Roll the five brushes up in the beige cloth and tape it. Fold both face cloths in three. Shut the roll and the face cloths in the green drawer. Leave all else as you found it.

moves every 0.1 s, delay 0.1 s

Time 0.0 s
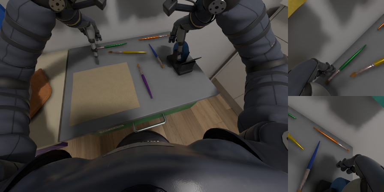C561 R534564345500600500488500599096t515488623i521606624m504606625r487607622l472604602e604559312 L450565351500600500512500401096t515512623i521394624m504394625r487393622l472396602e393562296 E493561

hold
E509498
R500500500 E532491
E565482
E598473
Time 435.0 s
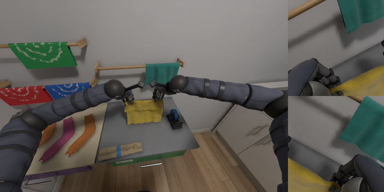C539 R518598363477597501486495599001t516540623i521557626m504556625r488557620l473552609e605550301 L483598358522597507514504401001t516460623i522443626m504444624r488443621l472446609e401571304 E500539

R498507513498500500500 L499507513
R498509513498500500500 L498508513499500500500
R498509512498500500500 L498509513499500500500
R499510512 L498510512498500499500
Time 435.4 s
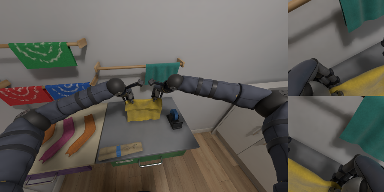C539 R517601369477597498486499599001t516540623i521557626m504556625r488557620l473552609e601551303 L482601364522597505514502401001t516460623i522443626m504444624r488443621l472446609e402572304 E500539

R498510512499500499500 L498511511
R498511511499500499500 L498511511499500500500e502500501
R498511510499500500500 L498511511499500500500
R499511510499500500500 L498511510499500500500
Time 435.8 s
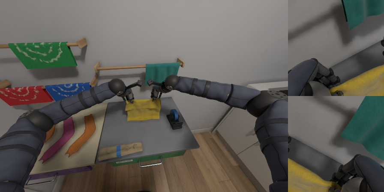C539 R516606374478597496486501599001t516540623i521557626m504556625r488557620l473552609e598554306 L481606369522597503514499401001t516460623i522443626m504444624r488443621l472446609e403573304 E500539

R499511510499500500500e493502503 L499512509499500500500
R498512510499500500500 L499511510499500500500
R498512510 L499511511
R499512510499500500500 L498512510499500499500
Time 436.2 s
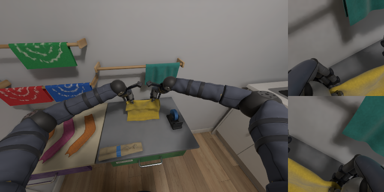C539 R515612378478597495486502599001t516540623i521557626m504556625r488557620l473552609e594556308 L481611373522597501514498401001t516460623i522443625m504444624r488443621l472446609e405575305 E500539

R499512510 L498512509
R499512510 L498512509500500500500
R499512509501500500500 L499512509
R499512508 L499512509502500500500
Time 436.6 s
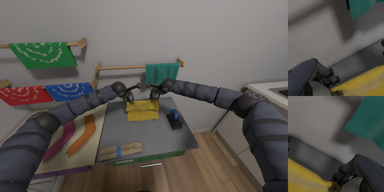C539 R515617382478597494486503599001t516540623i521557626m504556625r488557620l473552609e591559309 L480617377523597500513497401001t516460623i522443625m504444624r488443621l472446609e407577305 E500539

R499513508502501500500 L499513509
R498512508 L498513508
R499511507501500500500 L499511507501500501500
R500508505 L499507505502500501500
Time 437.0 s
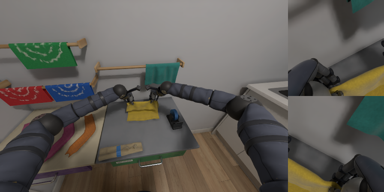C539 R514622386478597496486501599001t516540623i521557626m504556625r488557620l473552609e588562310 L480622381522597502513499401001t516460623i522443625m504444624r488443621l472446609e408580305 E500539

R500505503501500500500 L500505503
hold
R500500501
hold
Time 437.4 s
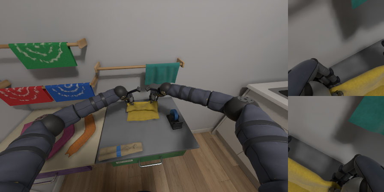C539 R514624387478597497486500599001t516540623i521557626m504556625r488557620l473552609e587563310 L479624382522597503513500401001t516460623i522443625m504444624r488443621l472446609e409580305 E500539

hold
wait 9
R500501499502500500500 L500501499502500500500
R500502499504500501500 L500502499504500500500
R500504498506500501500 L500504498506500501500
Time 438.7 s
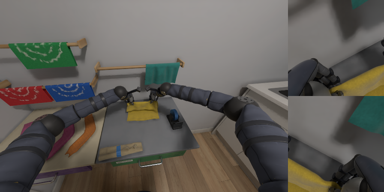C539 R514624387478597499486498599001t516540623i521557626m504556625r488557620l473552609e588564310 L479624382522597505513502401001t516460623i522443625m504444624r488443621l472446609e408581304 E500539

R500506498509500501500 L501506498509500501500
R501508498511500502500e508509496 L500507499511500501500
R500508498512500502500 L500508498512500502500e495508494
R500508497512500502500 L500508497512500502500
